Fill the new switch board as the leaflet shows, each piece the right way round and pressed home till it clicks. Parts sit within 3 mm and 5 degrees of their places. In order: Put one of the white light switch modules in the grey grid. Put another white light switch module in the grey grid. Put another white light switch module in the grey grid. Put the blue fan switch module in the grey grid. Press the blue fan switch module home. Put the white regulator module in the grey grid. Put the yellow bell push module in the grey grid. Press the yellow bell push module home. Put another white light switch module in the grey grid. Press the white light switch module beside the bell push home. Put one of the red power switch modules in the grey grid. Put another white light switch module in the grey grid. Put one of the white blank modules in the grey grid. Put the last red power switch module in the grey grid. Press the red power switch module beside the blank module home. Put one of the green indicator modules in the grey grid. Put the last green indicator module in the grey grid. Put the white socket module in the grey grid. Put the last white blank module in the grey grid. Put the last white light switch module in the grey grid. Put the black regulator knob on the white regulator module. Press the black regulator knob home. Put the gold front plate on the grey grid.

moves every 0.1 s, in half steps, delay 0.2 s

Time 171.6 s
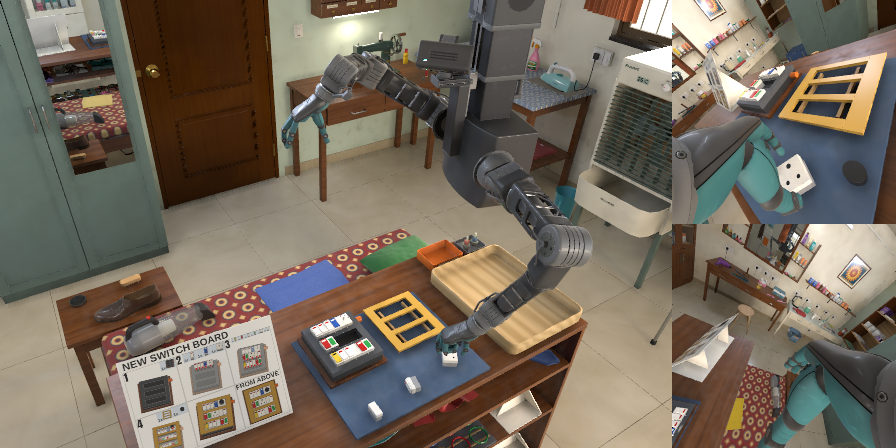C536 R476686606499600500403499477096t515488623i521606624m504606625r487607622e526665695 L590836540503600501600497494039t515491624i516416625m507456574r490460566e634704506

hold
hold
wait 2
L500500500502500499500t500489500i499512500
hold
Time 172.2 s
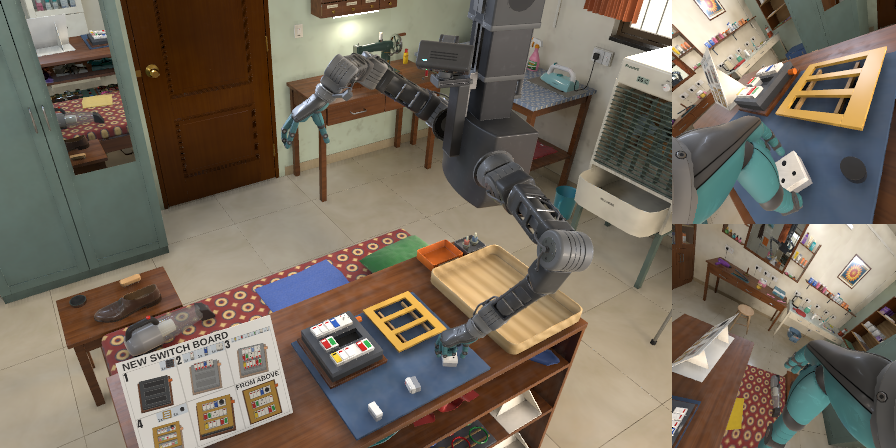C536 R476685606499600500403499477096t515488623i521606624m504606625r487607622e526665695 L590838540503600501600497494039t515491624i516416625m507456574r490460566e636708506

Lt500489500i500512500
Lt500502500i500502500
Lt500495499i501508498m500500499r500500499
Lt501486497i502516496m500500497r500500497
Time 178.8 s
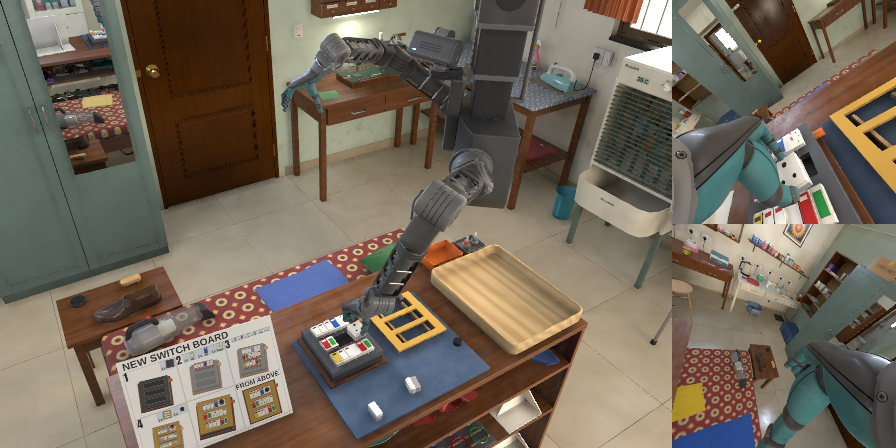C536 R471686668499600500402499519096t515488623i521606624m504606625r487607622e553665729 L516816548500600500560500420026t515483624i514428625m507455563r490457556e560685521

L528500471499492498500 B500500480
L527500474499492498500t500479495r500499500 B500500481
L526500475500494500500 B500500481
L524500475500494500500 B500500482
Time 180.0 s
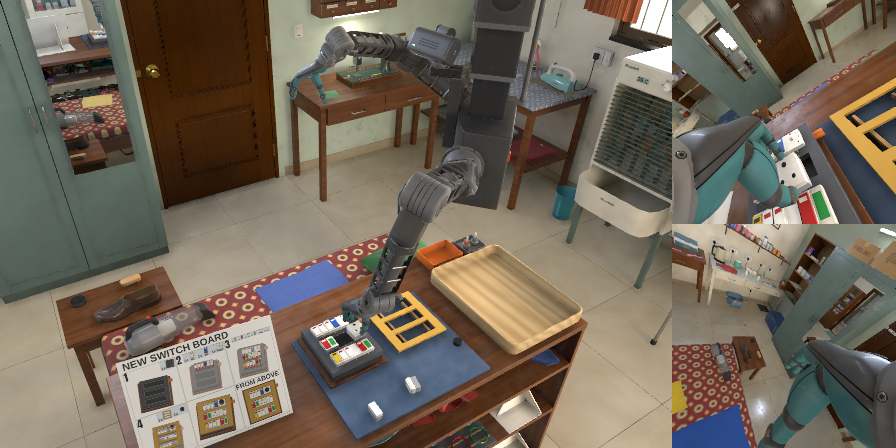C536 R474685687499600500405499532096t515488623i521606624m504606625r487607622e564665737 L516816548500600499560499420026t514482624i514428625m507455563r490456556e551682526

L506500493 B500500496
hold
hold
L502500499
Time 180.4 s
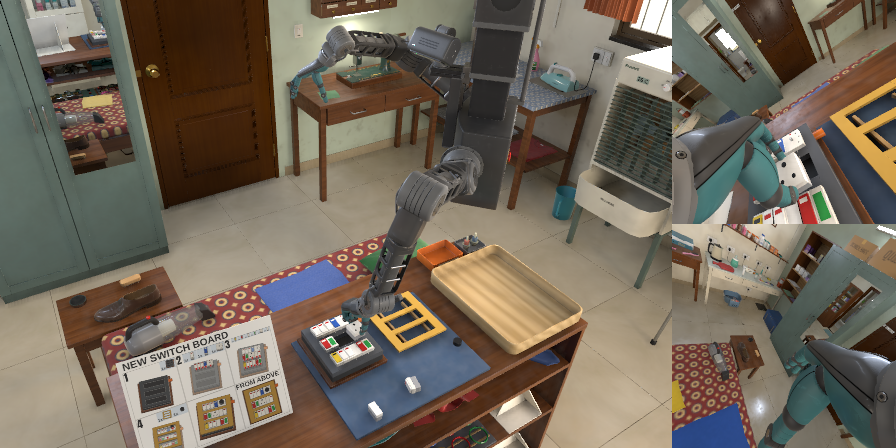C536 R475685690499600500406499534096t515488623i521606624m504606625r487607622e566665738 L515816548500600500560500420026t514482624i514428625m507455563r490456556e550682526

Lt502479496
hold
hold
L477506502500504500500
L455510503502510499500
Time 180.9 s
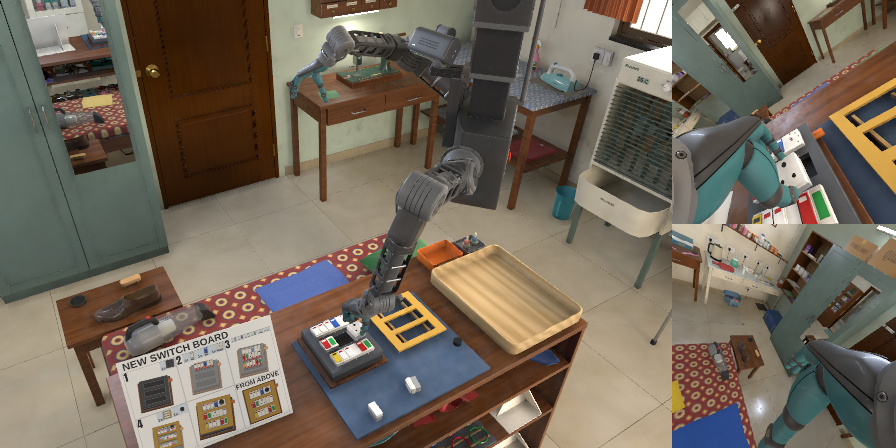C536 R475685690499600500406499534096t515488623i521606624m504606625r487607622e566665737 L516816548500600500560500420026t514482624i514428625m507455563r490456556e550682526

L446512503503512501500
L453510503503510501500
L472506502502506499500
L489502501
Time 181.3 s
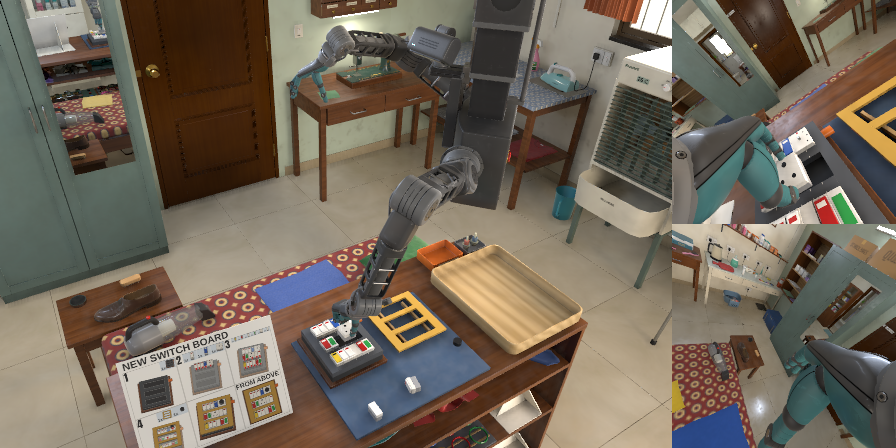C536 R475685690499600500406499534096t515488623i521606624m504606625r487607622e566665737 L507819549500600501554501416026t514482624i514428625m507455563r490456556e546686527

hold
hold
L490504502496502497500
L482508504494506492500
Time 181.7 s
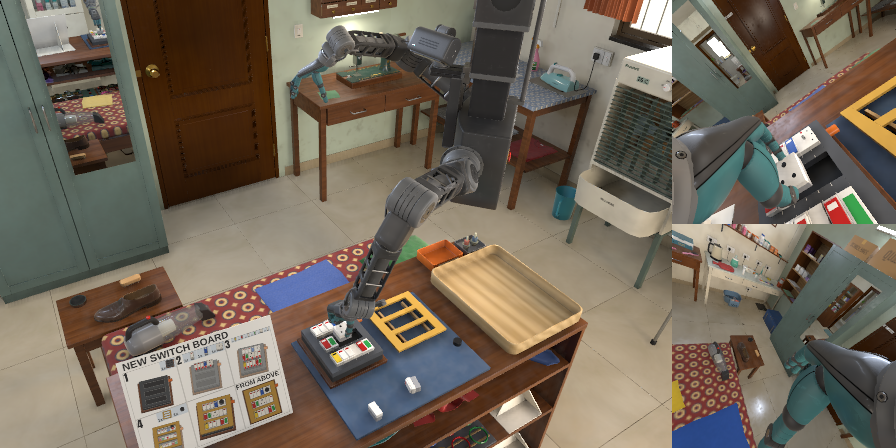C536 R475686690499600500406499534096t515488623i521606624m504606625r487607622e566665737 L505819549501600501552501415026t514482624i514428625m507455563r490456556e544688528

L483512506490504489500
L494518505489502492500
L499520503491500495500
L498520501494500496500
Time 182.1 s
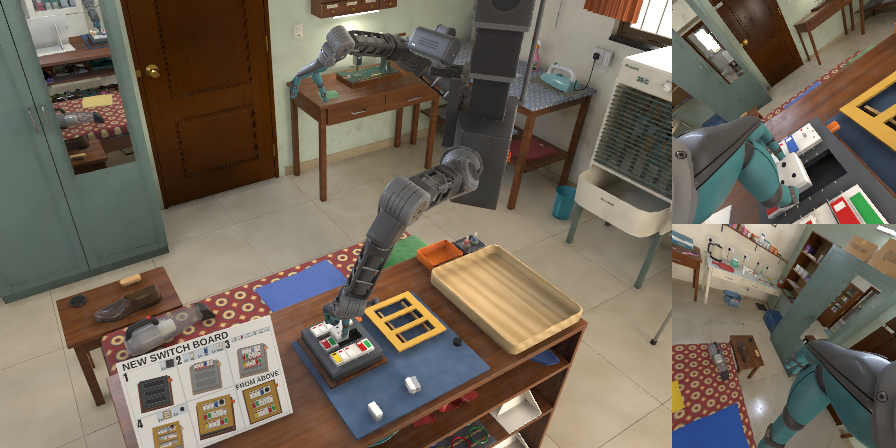C536 R475685690499600500406499534096t515488623i521606624m504606625r487607622e566665737 L502821550506600496550493414026t514482624i514428625m507455563r490456556e540688530

L494518501
L493514503498500501500
L497514499504500505500t501478496i502517497
L499516494510500506500i503518496
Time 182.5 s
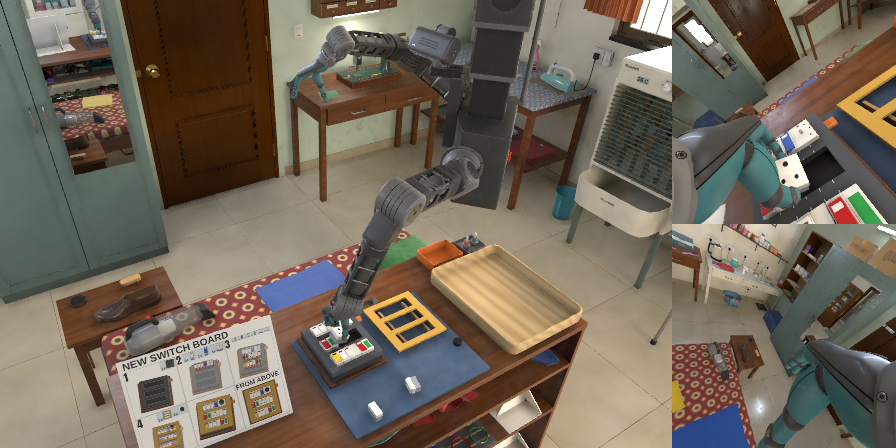C536 R475686689499600500406499534096t515488623i521606624m504606625r487607622e566665737 L502824550509599493549489414027t516484624i515430624m507455563r490456556e538690532

L503520492512498507500
L505522491510498506500
L506520493506500504500
hold
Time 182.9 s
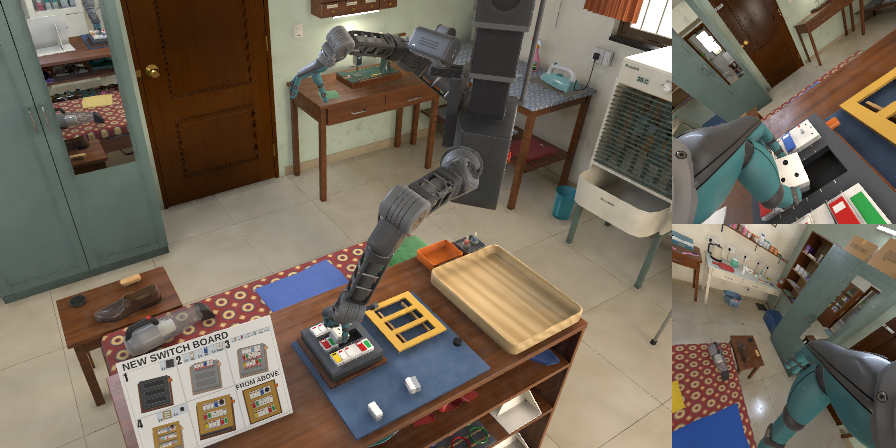C536 R475686690499600500406499534096t515488623i521606624m504606625r487607622e566665738 L502826550504600500550498413027t516485624i516431625m507455563r490456556e541694528

hold
L505502496
L505488496
L503476496494500496500
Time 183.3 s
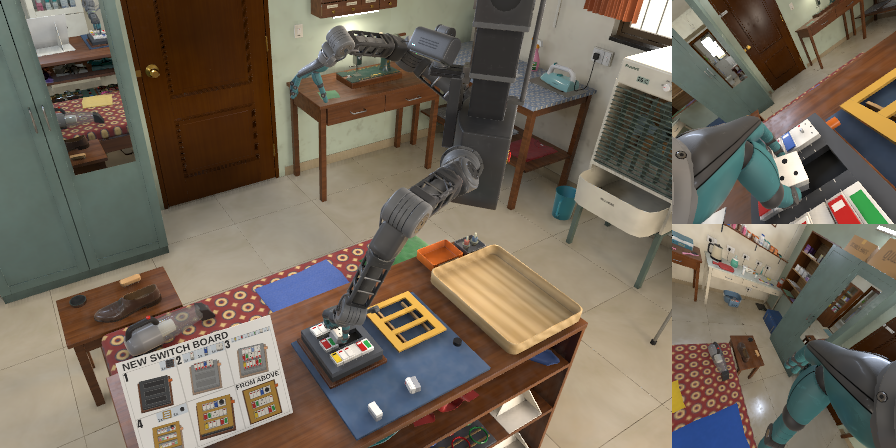C536 R475686690499600500406499534096t515488623i521606624m504606625r487607622e566665738 L502826550503600501550499413027t516484624i516430625m507455563r490456556e542695527

L504470498488500494500
L501484502488500494500
L501504502494500496500
L499516503496500497500
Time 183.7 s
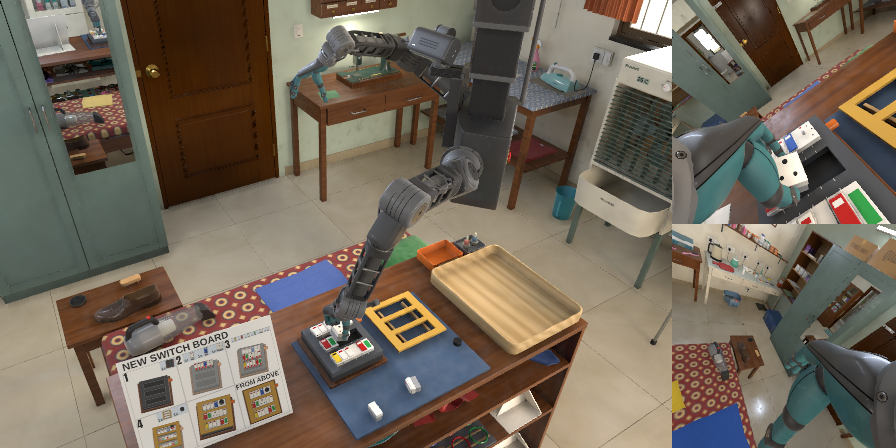C536 R475685690499600500406499534096t515488623i521606624m504606625r487607622e566665737 L503821549506600496550493414026t515484624i516429625m507455563r490456556e540689530

L498518501496500497500t503479496i502520494
L496516502
L495512504
L500508500506500504500
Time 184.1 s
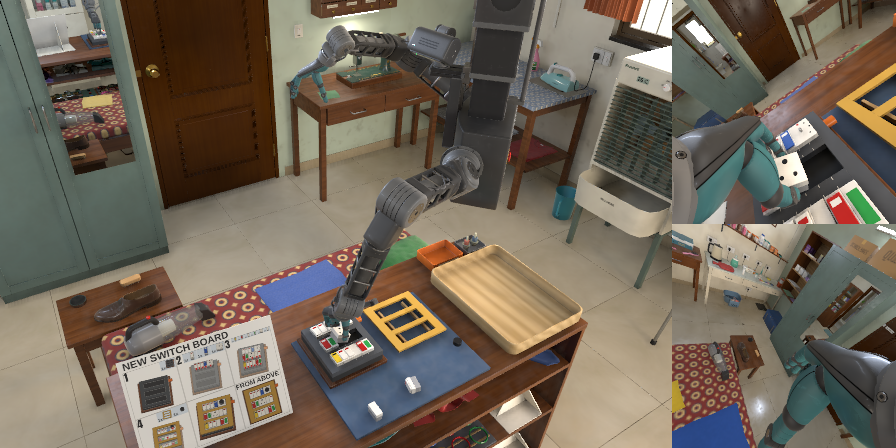C536 R475685690499600500406499534096t515488623i521606624m504606625r487607622e566665737 L502825549508599492550489414026t516484624i515430625m507455563r490456556e538691531

L500506496510500506500
L503510492512500507500
L505514491510500506500
hold
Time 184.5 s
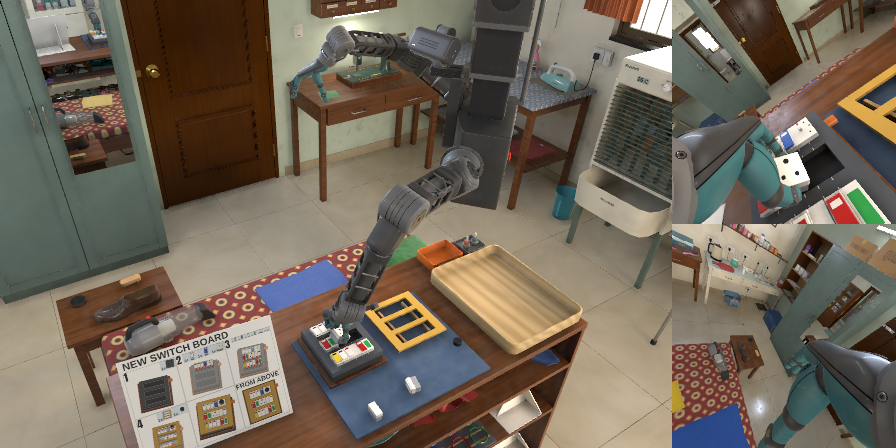C536 R475685690499600500406499534096t515488623i521606624m504606625r487607622e566665737 L503826549505600499550497413027t517484624i516430625m507455563r490456556e541694528

hold
L500502496
hold
Lt501474494i503523493
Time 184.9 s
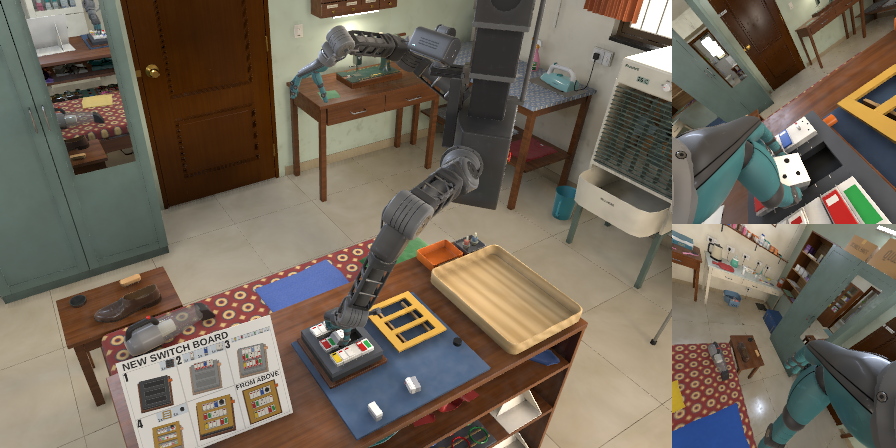C536 R475685690499600500406499534096t515488623i521606624m504606625r487607622e566665738 L503827549503600501550499413026t517484624i516430625m507455563r490456556e542696527

L500508496500498500500t502463488i505534486
L500514496t502461488i505535485
L502520495t502461487i505537484
L503520496
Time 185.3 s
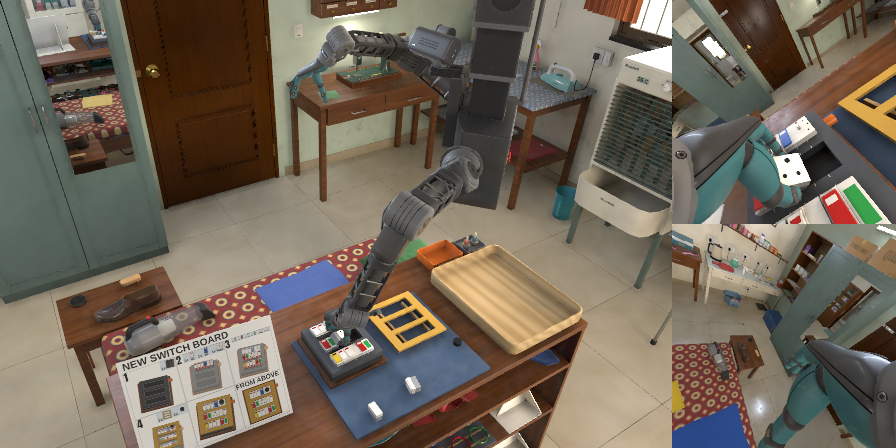C536 R475685690499600500406499534096t515488623i521606624m504606625r487607622e566665737 L503828549503600502550500414026t517483624i516430625m507455563r490456556e543697526

L503518496
L505518497
hold
L507518497499500498500
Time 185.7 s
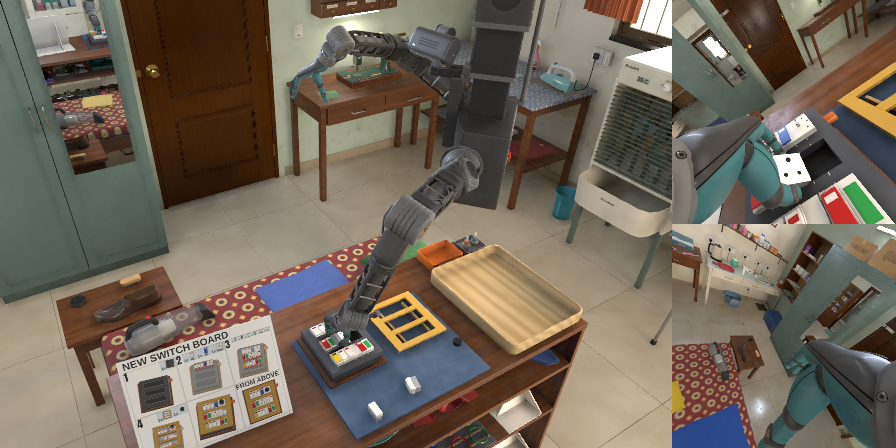C536 R475685689499600500406499534096t515488623i521606624m504606625r487607622e566665737 L502830549503600502551500414025t518483624i517430625m507455563r490456556e543699526

L505512497
L504506498
hold
hold
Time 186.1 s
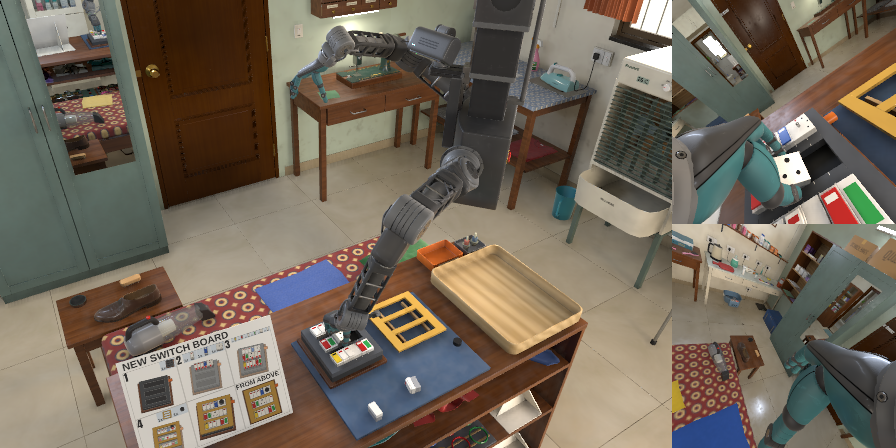C536 R475686690499600500406499534096t515488623i521606624m504606625r487607622e566665738 L503830549503600502551500414026t518483624i517430625m507455563r490456556e543699526

L501504497t500469492i502528490
L501502497t500489499i500510498
L499490498493502499500t500501500i500499500
L496480497488502494500t500503500i501497500
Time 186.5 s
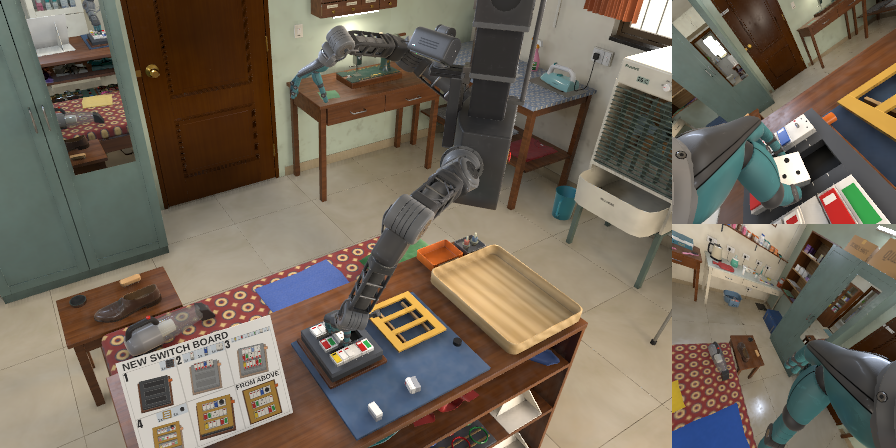C536 R475686690499600500406499534096t515488623i521606624m504606625r487607622e566665737 L503830549504600502551500414026t517483624i516430625m507455563r490456556e543699526

L499474494488500493500t500505499i501496500
L505476487487500491500t499509499i500488500m500501505r500502504
L515484475485500492500t498506500i499489500m500502507r500503506
L519492465486500493500t498502501i498492500m500502507r500503507e483474521
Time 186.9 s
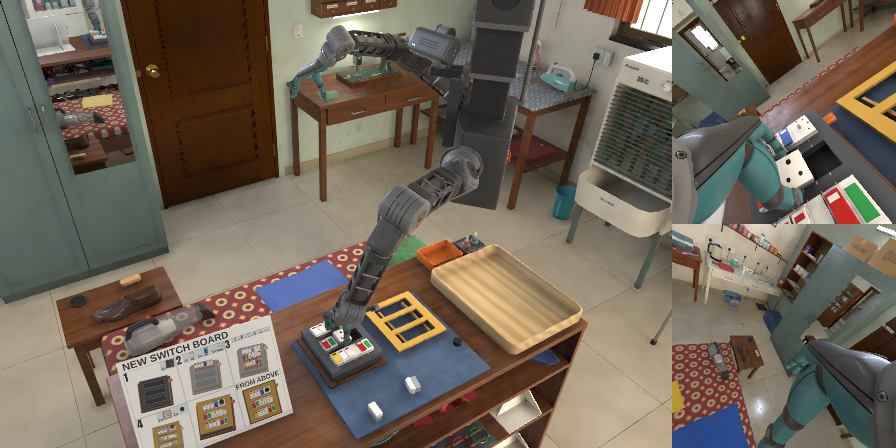C536 R475685690499600500406499534096t515488623i521606624m504606625r487607622e566665737 L503826548507600495550492414033t517488624i517425625m507455563r490457556e540693529

L517502470491500495500t498498501i498499500m500500506r500501505e490490511
L510510480t499498500r500500504
L508516485496500497500i499511501m499499503
L511518486t500499500i499515501
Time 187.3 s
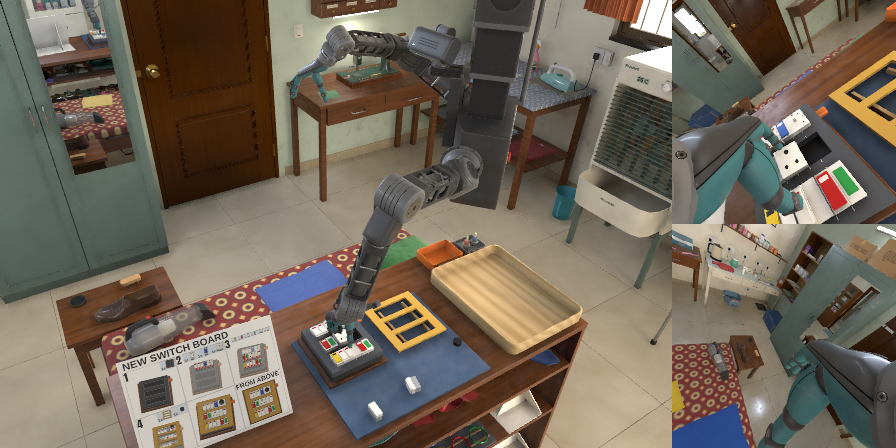C536 R475685690499600500406499534096t515488623i521606624m504606625r487607622e566665738 L506824543511599488549484414045t515491625i516405624m507457572r490460564e537688533

L512522488i499518501m500500501
L511524486i500521501
L511520486i501523501
L513512485i503526501
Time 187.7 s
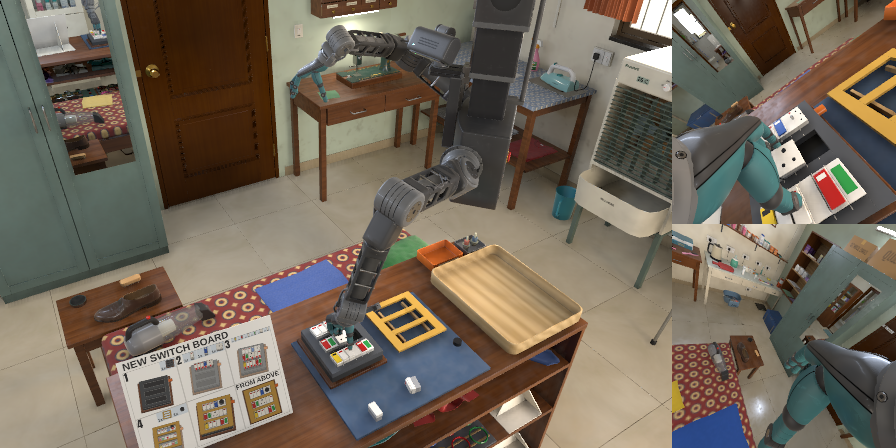C536 R475685690499600500406499534096t515488623i521606624m504606625r487607622e566665738 L506827543511599488549484414045t515490625i513404624m506457574r490460566e537691532

L511498486i504527501
L507486488i504529500
L508488485i504530499
Li503529498
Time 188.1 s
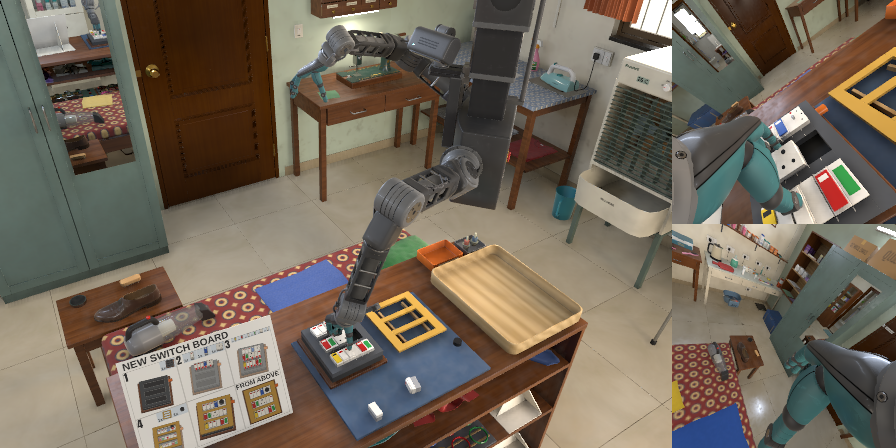C536 R475685690499600500406499534096t515488623i521606624m504606625r487607622e566665738 L505825543511599488549484414043t515490625i514408625m506457574r490460566e537689532

Li502526498
Li502520497
Li502518497
L506496493500500500500t500496500i501511499
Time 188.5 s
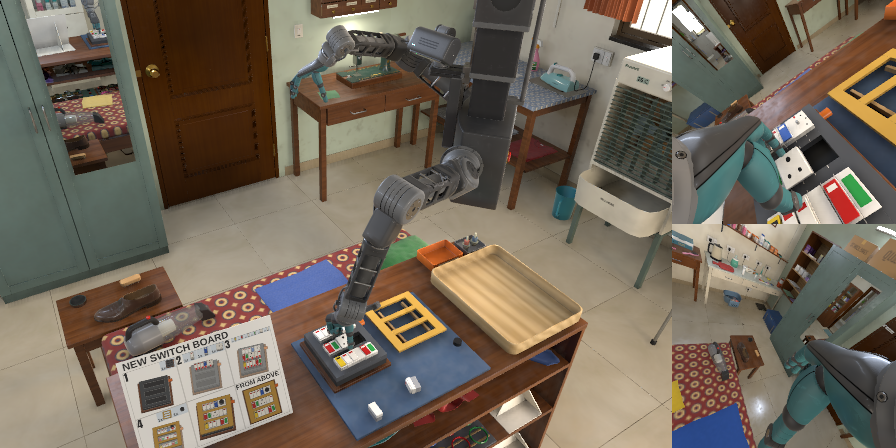C536 R475685690499600500406499534096t515488623i521606624m504606625r487607622e566665737 L506825542512598487549483415036t515490625i515421626m506457574r490460566e537689533

L504484503507500506500t500489500i500503500
L501476515515500513500t500489500i499501500
L498488528518498516500t500489500i499498500
L494506534518498516500t500489500
